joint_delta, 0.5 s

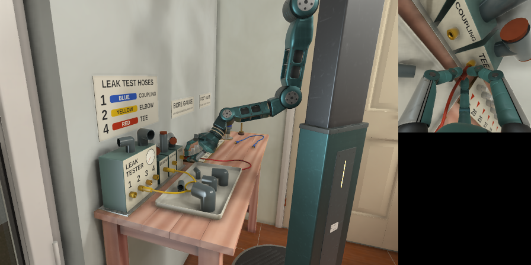R joints -59 -4 83 33 -49 48, 286 364 863, 57 48 -66, 81 -44 38, 12, tips 0 -14 151, 12 7 151, -14 8 151. Torso joints 838. Base. Camera -570 802 1211, 84 -48 -24, -49 -87 1

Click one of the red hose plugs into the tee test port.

R506525470505500491495t500521488i475486482m527484480 B500500500
